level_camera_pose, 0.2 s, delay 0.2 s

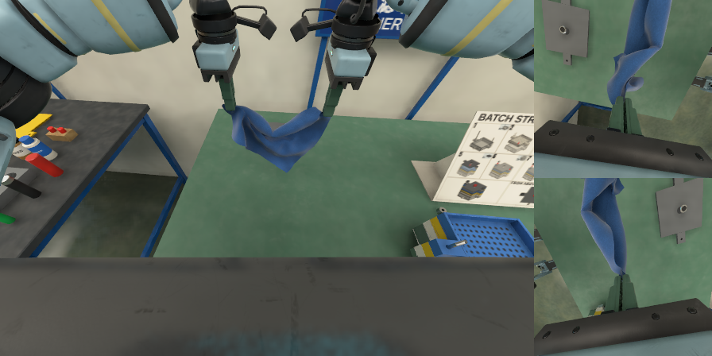R 135 229 349, 0 100 0, 9 0 100, 2. L -83 229 370, 0 100 0, -9 0 -100, 2. Base. Head 0 54. Camera 568, 0 81 58, 100 0 0
R534557337500600500509500600002 L479557343500600500491500400002 B500500500 E500500

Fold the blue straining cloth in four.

R534557337500600500509500600003
